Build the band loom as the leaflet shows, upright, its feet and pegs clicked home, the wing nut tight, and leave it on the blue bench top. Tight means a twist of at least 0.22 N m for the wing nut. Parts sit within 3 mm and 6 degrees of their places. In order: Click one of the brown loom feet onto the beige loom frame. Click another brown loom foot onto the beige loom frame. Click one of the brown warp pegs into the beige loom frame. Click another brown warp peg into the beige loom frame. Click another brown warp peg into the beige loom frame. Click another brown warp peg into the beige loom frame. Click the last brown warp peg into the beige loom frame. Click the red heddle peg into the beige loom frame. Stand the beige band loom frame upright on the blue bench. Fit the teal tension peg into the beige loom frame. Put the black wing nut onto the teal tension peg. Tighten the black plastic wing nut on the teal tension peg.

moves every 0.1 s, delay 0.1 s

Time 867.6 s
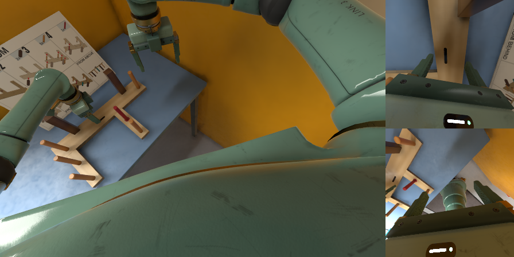C568 R471592348501600501595499530110e538536327 L388643326495600499446499584072e387579252

L498487492495543507500
L499488492495544508500
L500488493495544508500
L502488493494543508500
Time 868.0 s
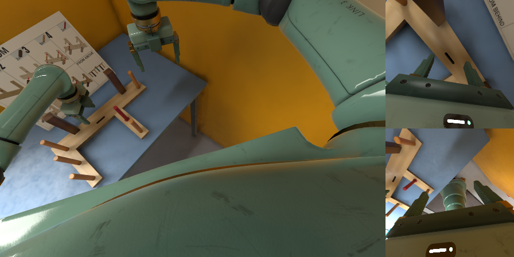C568 R471592348501600501595499530110e538536327 L388637324482598499515503599072e383576249

L503488493494543508500
L505488494494543508500
L506488494494543509500
L509489494494543510500
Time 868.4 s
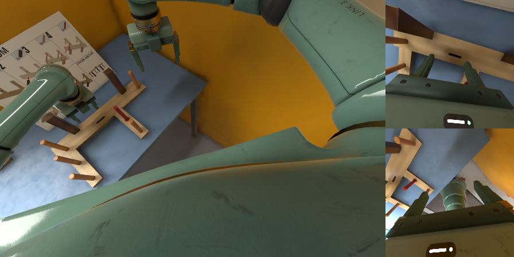C568 R471592348501600501595499530110e538536327 L391631322471595507569516570072e380574246

L510490494494543510500
L513490494494543511500
L514490494494543512500
L517492494494543512500
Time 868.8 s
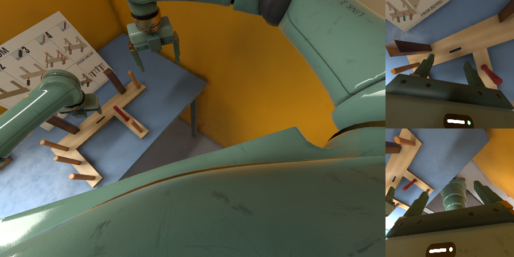C568 R471592348501600501595499530110e538536327 L396627320464591518592532522072e377573243

L519493495495542513500
L522494495495541515500
L524495494495541517500
L527497494496540519500e508501516
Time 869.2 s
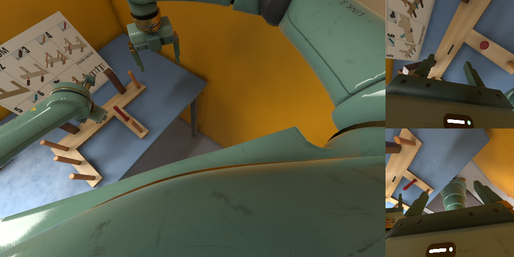C568 R471592348501600501595499530110e538536327 L406623318461584537573552457072e375572240

L530499494496539520500
L532501494496538523500
L534505493496536525500
L536509492495533529500
